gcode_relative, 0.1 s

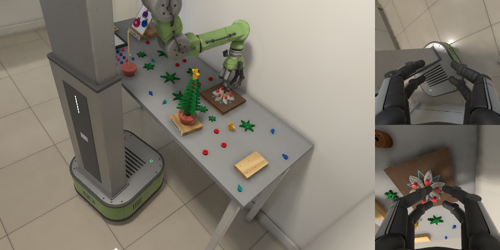R 386 -371 855, -8 -16 -98, 89 -45 0, 19, tips 19 -17 146, 18 17 146, -18 17 146, -18 -18 146. L -29 273 600, -33 -26 -91, 54 74 -41, 50, tips 18 33 147, 18 -33 147, -18 -33 147, -18 33 147. Base. Camera -597 -743 1630, 60 34 -73, 61 -78 13

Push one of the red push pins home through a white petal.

T1 G91 G1 X-0.1 Y-0.2 Z-0.3 A0.0 B0.0 C0.0 S4.6
T1 M100 (thumb) 0.0 13.1 0.0
T1 M100 (index) 0.0 -1.9 2.6
T1 M100 (middle) 0.0 -2.2 2.9
T1 M100 (ring) 0.0 1.8 3.1
T2 G91 G1 X0.0 Y0.0 Z0.0 A0.0 B0.0 C0.0 S50.2
